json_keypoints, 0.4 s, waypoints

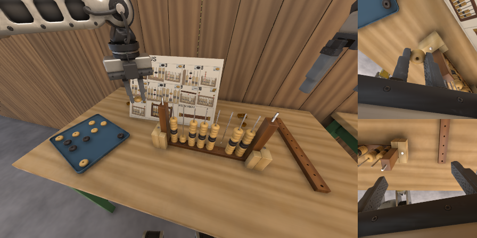R 369 -330 286, 0 0 -100, 0 -100 0, 110. L 456 141 202, 0 1 -100, 40 -92 -1, 24. Base. Head 1 41. Camera 124 2 401, 76 2 -66, 2 -100 0
{"right": {"points": [369.5, -330.1, 406.0, 369.5, -265.2, 285.9, 369.4, -395.2, 286.0]}, "left": {"points": [456.7, 140.2, 322.4, 465.0, 121.1, 202.1, 447.4, 161.5, 202.6]}, "base": [0.0, 0.0, 0.000], "head": [0.020, 0.714]}

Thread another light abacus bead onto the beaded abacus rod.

{"right": {"points": [369.5, -330.2, 405.8, 369.6, -265.2, 285.8, 369.5, -395.2, 285.8]}, "left": {"points": [437.9, 55.7, 362.3, 447.0, 41.5, 242.2, 427.9, 70.1, 242.4]}, "base": [-0.1, 0.0, 0.000]}
